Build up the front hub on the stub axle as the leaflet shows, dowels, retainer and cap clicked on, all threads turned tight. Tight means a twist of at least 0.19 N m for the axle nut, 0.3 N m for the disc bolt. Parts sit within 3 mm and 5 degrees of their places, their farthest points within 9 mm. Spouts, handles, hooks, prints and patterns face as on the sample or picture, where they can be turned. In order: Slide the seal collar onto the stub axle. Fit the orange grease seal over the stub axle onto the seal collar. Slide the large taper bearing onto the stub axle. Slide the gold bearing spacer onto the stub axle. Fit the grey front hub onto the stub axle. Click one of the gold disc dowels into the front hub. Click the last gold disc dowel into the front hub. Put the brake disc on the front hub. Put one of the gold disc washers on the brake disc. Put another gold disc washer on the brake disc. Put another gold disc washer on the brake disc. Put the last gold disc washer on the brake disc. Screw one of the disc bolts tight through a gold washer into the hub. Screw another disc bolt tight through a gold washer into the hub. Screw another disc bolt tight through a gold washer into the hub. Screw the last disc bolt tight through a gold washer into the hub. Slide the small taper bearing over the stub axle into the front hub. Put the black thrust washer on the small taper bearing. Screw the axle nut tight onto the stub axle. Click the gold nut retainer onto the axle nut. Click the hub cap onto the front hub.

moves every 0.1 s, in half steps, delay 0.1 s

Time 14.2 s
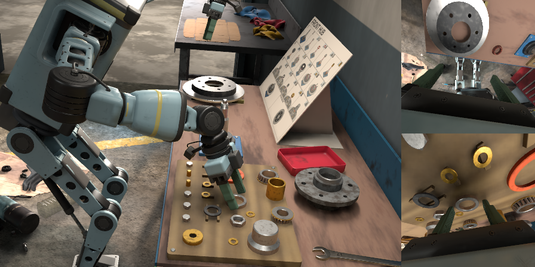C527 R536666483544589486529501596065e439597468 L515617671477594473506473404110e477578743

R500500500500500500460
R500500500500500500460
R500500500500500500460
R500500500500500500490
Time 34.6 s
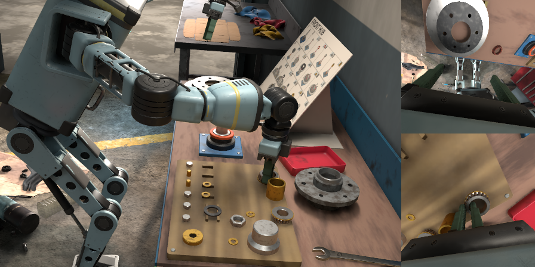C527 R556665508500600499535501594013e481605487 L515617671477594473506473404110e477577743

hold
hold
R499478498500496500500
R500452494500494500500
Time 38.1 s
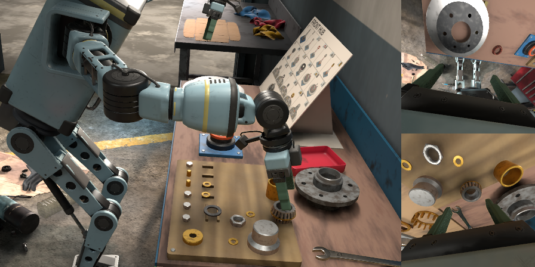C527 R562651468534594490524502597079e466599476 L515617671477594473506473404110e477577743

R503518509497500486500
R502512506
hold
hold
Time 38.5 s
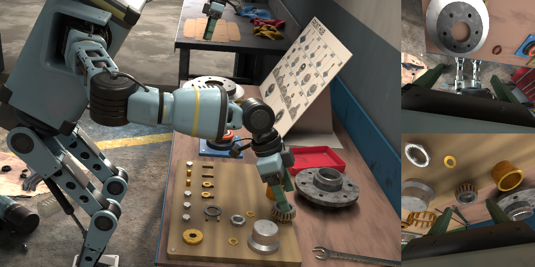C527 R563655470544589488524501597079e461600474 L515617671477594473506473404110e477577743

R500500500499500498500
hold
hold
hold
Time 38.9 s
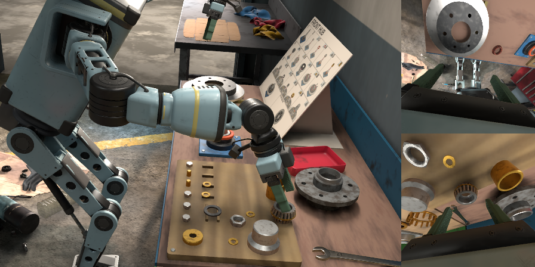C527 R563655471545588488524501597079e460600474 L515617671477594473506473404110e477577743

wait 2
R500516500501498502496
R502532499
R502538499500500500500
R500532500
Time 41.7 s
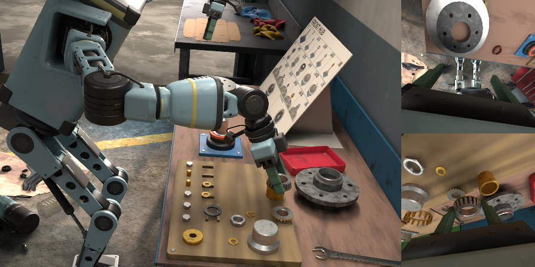C527 R559649482545589489521502598060e457599473 L515617671477594473506473404110e477577743

R468470595
R466470595e507490502
R466468595e511488503
R466468595e521492508
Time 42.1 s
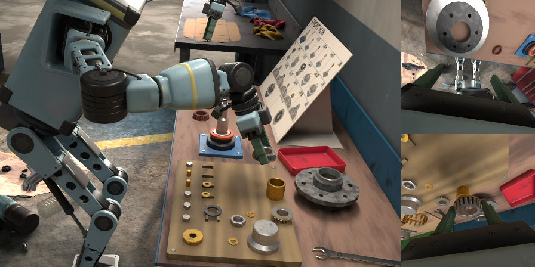C527 R551642502545588489521502598060e457597473 L515617671477594473506473404110e477577743

R466470595e529496511
R466468595e534494514
R466468595e542492520
R468470595
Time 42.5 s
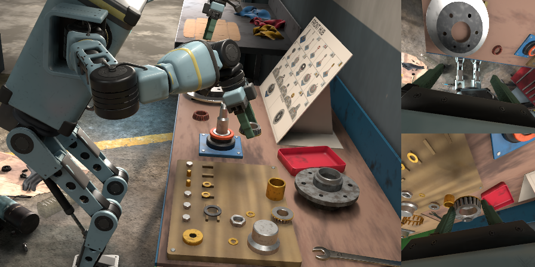C527 R544635523546588489521502598060e463596475 L515617671477594473506473404110e477577743

R468470595
R466470595
R466470595
R468480593e565484550
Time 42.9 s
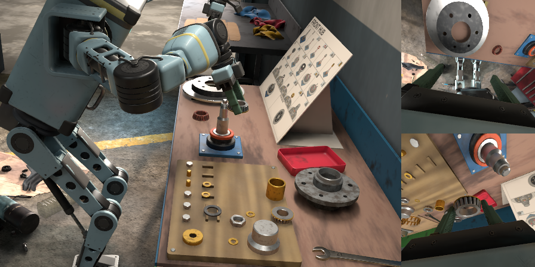C527 R536629544546588489522502598060e475594482 L515617671477594473506473404110e477577743

R471490585e558484548
R478510560
R487526532
R495522510
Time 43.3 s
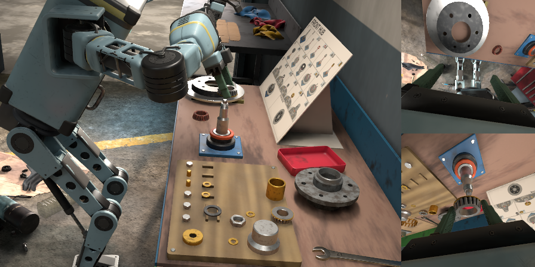C527 R530627561546588488522502598060e488592492 L515617671477594473506473404110e477577743

hold
hold
hold
hold
hold
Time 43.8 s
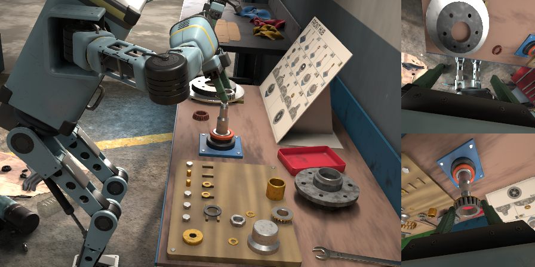C527 R529630562546588489521501598060e488594493 L515617671477594473506473404110e477577743

hold
R500510500
R500526500
R500540500
R500548500
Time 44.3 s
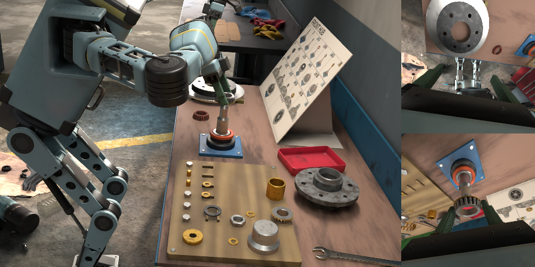C527 R529634562546588489521501598060e488595493 L515617671477594473506473404110e477577743

R498554501
R498554501
R500554500
R500552500
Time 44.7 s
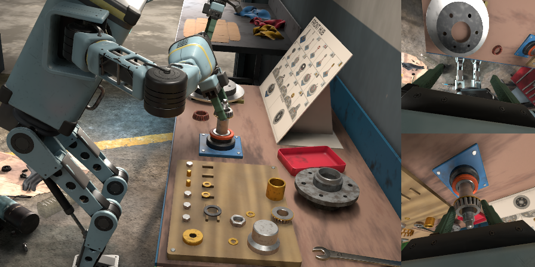C527 R529646562546588489521501598060e487601492 L515617671477594473506473404110e477577743

R500544500e497514497
R500534500
R498524501
R498520501
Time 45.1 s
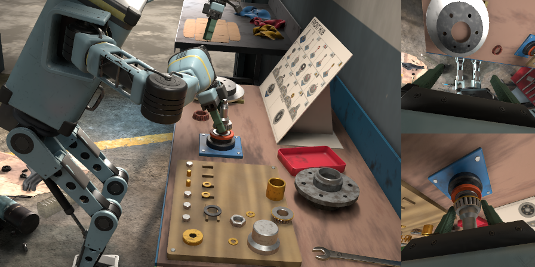C527 R529655562546588489521501598060e487605492 L515617671477594473506473404110e477578743

R500512500
hold
hold
hold
R500498500500500500518
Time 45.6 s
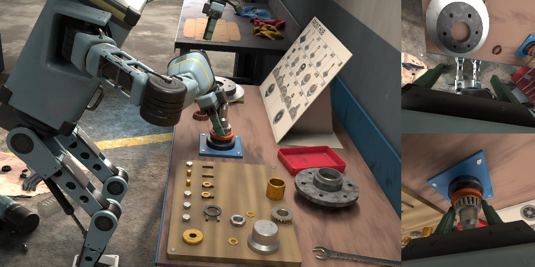C527 R529657562546588489521501598060e486607492 L515617671477594473506473404110e477577743

hold
hold
hold
hold
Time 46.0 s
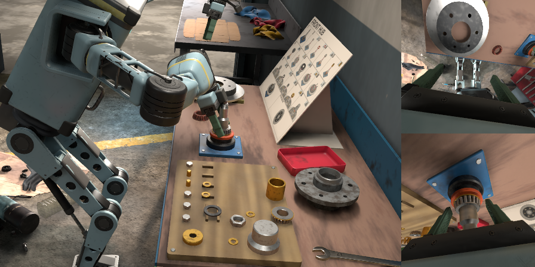C527 R529657562546588489521501598078e486607492 L515617671477594473506473404110e477577743

hold
R500478500
R500454500500498500500
R500430500
R501412502500498500500
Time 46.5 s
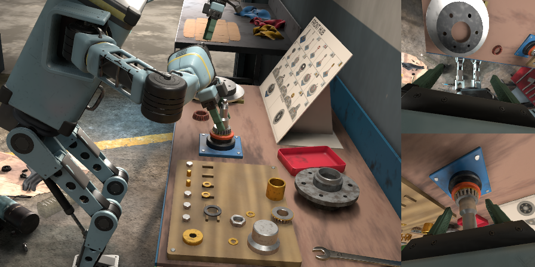C527 R529650562546588490520501598078e487605492 L515617671477594473506473404110e477577743

R503400501500496500500e504448499
R504404494500496500485e498444494
R516428465e481466481
R527462436501498502500e457488459
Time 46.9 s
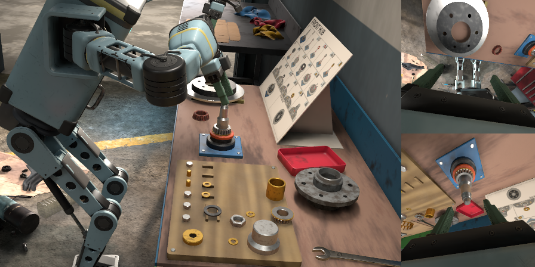C527 R530630561546588490518501598063e487594492 L515617671477593473506473404110e477577743

R536494418e444498453
R539518413
R540532411499498498500
R541534413
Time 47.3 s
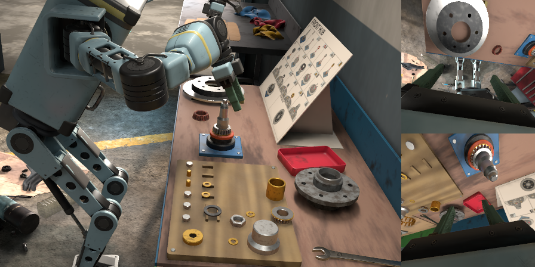C527 R538630544545589491517501599063e476594483 L515617671477594473506473404110e477577743

R539536413
R539536413500498500500
R538536411
R539534413
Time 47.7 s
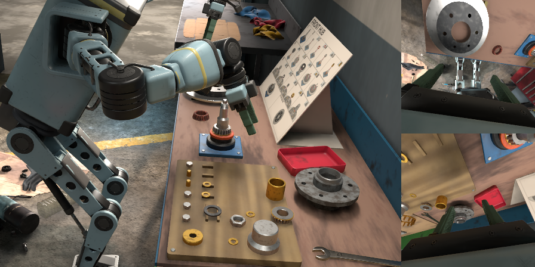C527 R547638524546589492516501599063e466597476 L515617671477594473506473404110e477577743

R539534413
R539536413500498500500
R537534416e492498496
R535530423499498498500
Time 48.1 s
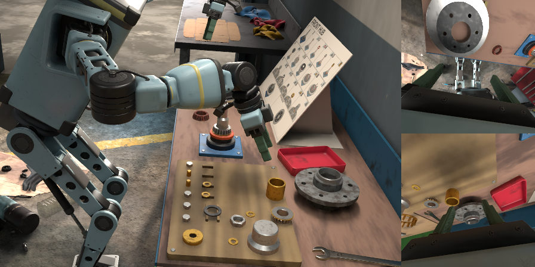C527 R556646505545589493514501599063e461599474 L515617671478594473506473404110e477577743

R529522440
R518518458
R508508479
hold
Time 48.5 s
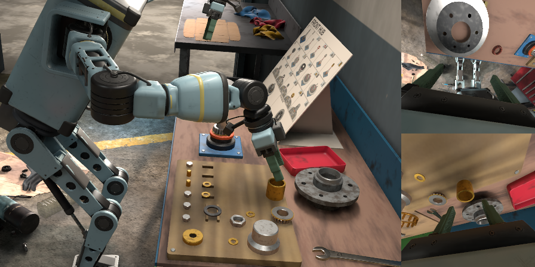C527 R561650494546589493514501599063e461599474 L515617671478594473506473404110e477578743

R500500500
hold
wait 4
R501520502500500500496
R501542502
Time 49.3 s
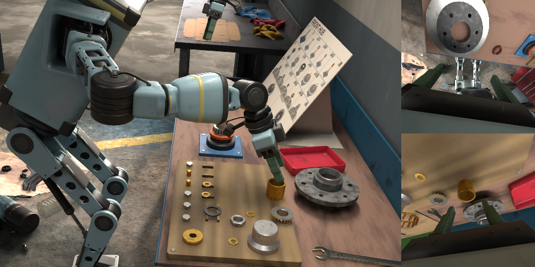C527 R561650493546589493514501599063e461599474 L515617671477594473506473404110e477578743

R501550502
R500544500
R500530500
R498518501
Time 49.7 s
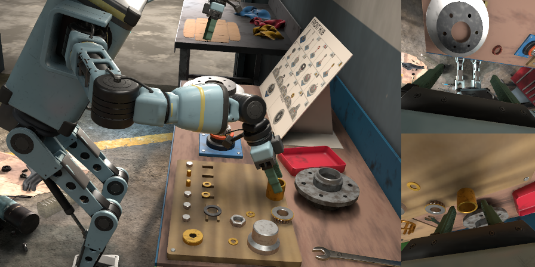C527 R561660494546589493514501599059e462602475 L515617671477594473506473404110e477578743

R500508500
hold
hold
R498500501500500500460
